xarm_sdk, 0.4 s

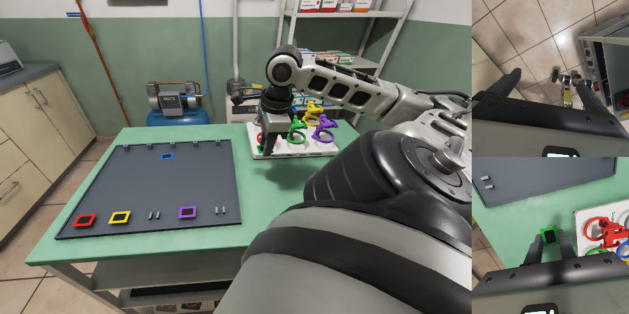R 256 -447 983, 11 -6 -99, 64 -76 11, 30. L 421 358 1068, 0 0 -100, 0 -100 0, 110. Base. Head -55 40. Camera 89 -70 1285, 44 -63 -64, -82 -57 0
right.set_servo_cartesian([256.2, -447.0, 983.0, 173.4, -2.4, 40.7])
right.set_gripper_position(231)
left.set_servo_cartesian([420.6, 358.4, 1068.4, 179.9, -0.1, 0.0])
left.set_gripper_position(850)
base.move(0.0, 0.0, 0.0)
head.move(-54.9, 39.8)

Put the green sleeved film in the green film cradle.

right.set_servo_cartesian([241.5, -548.0, 1004.4, 168.0, -3.5, 40.5])
right.set_gripper_position(155)
left.set_servo_cartesian([420.2, 358.5, 1068.5, 179.9, -0.1, 0.0])
base.move(-0.1, 0.0, 0.0)
